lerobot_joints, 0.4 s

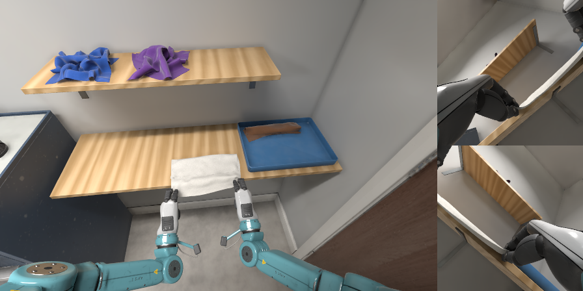R joints 14 11 -56 58 -114 -66 140, 488 -116 5, 93 0 -38, 38 0 93, 0, tips 14 40 125, 21 49 125, 4 47 126. L joints 35 14 -105 59 -72 -91 138, 476 102 4, 93 -1 -37, -37 0 -93, 0, tips 14 -40 125, 22 -48 125, 5 -46 125. Torso joints 377. Base. Camera 125 -9 612, 67 -8 -74, -12 -99 0
{"right_j1.pos": 13.9, "right_j2.pos": 11.3, "right_j3.pos": -55.9, "right_j4.pos": 58.0, "right_j5.pos": -113.7, "right_j6.pos": -65.8, "right_j7.pos": 139.8, "right_grip.pos": 0, "right_thumb_x.pos": 14.5, "right_thumb_y.pos": 40.3, "right_thumb_z.pos": 125.0, "right_index_x.pos": 21.0, "right_index_y.pos": 49.1, "right_index_z.pos": 125.2, "right_middle_x.pos": 4.4, "right_middle_y.pos": 47.1, "right_middle_z.pos": 125.6, "left_j1.pos": 35.2, "left_j2.pos": 14.0, "left_j3.pos": -104.9, "left_j4.pos": 58.6, "left_j5.pos": -71.7, "left_j6.pos": -90.9, "left_j7.pos": 137.7, "left_grip.pos": 0, "left_thumb_x.pos": 14.4, "left_thumb_y.pos": -39.7, "left_thumb_z.pos": 124.8, "left_index_x.pos": 21.6, "left_index_y.pos": -47.9, "left_index_z.pos": 124.9, "left_middle_x.pos": 4.9, "left_middle_y.pos": -45.7, "left_middle_z.pos": 124.9, "t1.pos": 376.9, "forward.pos": 0.0, "left.pos": 0.0, "turn_left.pos": 0.0}

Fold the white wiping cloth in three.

{"right_j1.pos": 9.3, "right_j2.pos": 14.1, "right_j3.pos": -55.6, "right_j4.pos": 66.2, "right_j5.pos": -112.5, "right_j6.pos": -65.0, "right_j7.pos": 135.5, "right_grip.pos": 0, "right_thumb_x.pos": 17.9, "right_thumb_y.pos": 69.0, "right_thumb_z.pos": 112.2, "right_index_x.pos": 18.9, "right_index_y.pos": 30.7, "right_index_z.pos": 116.6, "right_middle_x.pos": 5.2, "right_middle_y.pos": 38.1, "right_middle_z.pos": 120.3, "left_j1.pos": 34.2, "left_j2.pos": 17.4, "left_j3.pos": -105.2, "left_j4.pos": 66.6, "left_j5.pos": -72.1, "left_j6.pos": -92.6, "left_j7.pos": 133.3, "left_grip.pos": 0, "left_thumb_x.pos": 18.5, "left_thumb_y.pos": -68.0, "left_thumb_z.pos": 112.0, "left_index_x.pos": 18.6, "left_index_y.pos": -29.4, "left_index_z.pos": 115.7, "left_middle_x.pos": 4.9, "left_middle_y.pos": -37.8, "left_middle_z.pos": 120.2, "t1.pos": 376.9, "forward.pos": 0.2, "left.pos": -0.2, "turn_left.pos": 0.0}
